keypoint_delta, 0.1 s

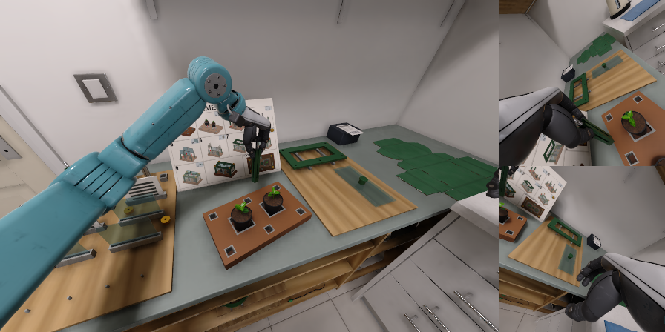R 457 220 181, 0 100 0, 4 0 100, 46, tips 15 16 124, 24 77 125, 6 77 125. L 20 253 397, 2 100 0, -78 2 -63, 4, tips 15 -33 124, 16 -58 126, 6 -45 62. Base. Head 6 37. Camera 1271, 0 61 80, 100 0 0

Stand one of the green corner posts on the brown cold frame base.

R500500500500500500500500500t500500500i500499500m500500500 L546517518505500506500500498t502484495i502516494m500500500 B500500500 E501500
